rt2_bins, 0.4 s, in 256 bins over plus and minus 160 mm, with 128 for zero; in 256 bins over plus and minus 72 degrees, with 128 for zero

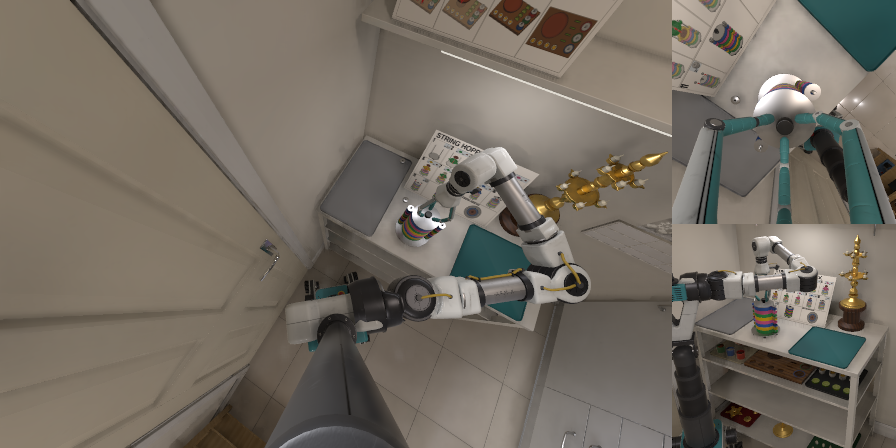R 309 -426 207, 0 0 -100, -86 51 0, 37, tips 0 -24 199, 21 13 199, -22 14 200. Base. Camera 48 -20 1014, 33 -5 -94, -17 -99 -1

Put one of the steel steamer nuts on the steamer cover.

0 127 128 137 128 128 128 198 128 127 128 128 128 128 128 128 128 128 128 128
